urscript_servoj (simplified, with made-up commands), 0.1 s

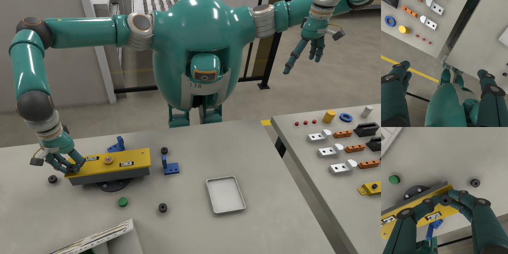R joints 73 95 -68 94 -79 80 -51, 436 -485 953, 0 1 -100, -40 -92 -1, 16, tips 0 -17 145, 12 15 146, -12 17 146. L joints 110 95 -60 128 -55 103 -1, 300 270 1152, 1 0 -100, 42 -91 1, 126, tips 0 75 145, 12 -74 147, -12 -74 147. Torso joints 470. Base. Camera 918 -227 1548, -70 15 -70, 19 98 2
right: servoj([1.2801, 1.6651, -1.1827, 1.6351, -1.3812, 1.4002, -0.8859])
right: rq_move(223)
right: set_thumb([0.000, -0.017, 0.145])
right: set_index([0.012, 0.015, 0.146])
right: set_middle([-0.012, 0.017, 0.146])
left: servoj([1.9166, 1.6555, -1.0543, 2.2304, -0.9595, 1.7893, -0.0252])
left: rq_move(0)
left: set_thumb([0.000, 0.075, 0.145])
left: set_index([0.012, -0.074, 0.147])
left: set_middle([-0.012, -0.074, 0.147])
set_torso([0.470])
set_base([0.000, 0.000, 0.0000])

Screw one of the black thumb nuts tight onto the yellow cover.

right: servoj([1.3009, 1.6672, -1.2088, 1.6351, -1.3756, 1.3946, -0.3772])
right: rq_move(253)
right: set_thumb([0.000, -0.002, 0.139])
right: set_index([0.012, 0.005, 0.142])
right: set_middle([-0.012, 0.005, 0.142])
left: servoj([1.9161, 1.6567, -1.0541, 2.2306, -0.9594, 1.7892, -0.0263])
set_base([0.000, 0.000, 0.0001])
